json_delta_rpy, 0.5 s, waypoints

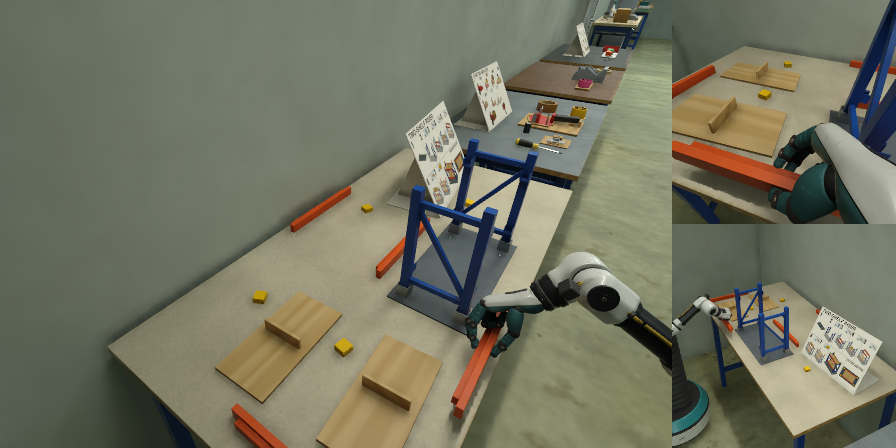R 447 -177 70, 1 52 -85, 100 -1 0, 21, tips 15 30 124, 24 65 125, 6 65 125, -10 41 57, -22 41 52. Base. Camera 404 388 679, 49 -67 -56, -81 -59 0

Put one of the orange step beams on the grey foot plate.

{"arm": {"position": {"x": -6.5, "y": -12.5, "z": 6.1}, "rotation": {"roll": 0.0, "pitch": 0.1, "yaw": 0.0}, "grip": 0.06, "thumb": {"thumb_x": 2.4, "thumb_y": 21.0, "thumb_z": -7.6}, "index": {"index_x": -1.1, "index_y": -11.5, "index_z": -3.9}, "middle": {"middle_x": -0.3, "middle_y": -10.6, "middle_z": -4.0}, "ring": {"ring_x": -0.4, "ring_y": 2.4, "ring_z": -1.4}, "little": {"little_x": 0.1, "little_y": 0.7, "little_z": -1.3}}, "base": {"forward": 0.0, "left": -0.1, "turn_left": 0.0}}
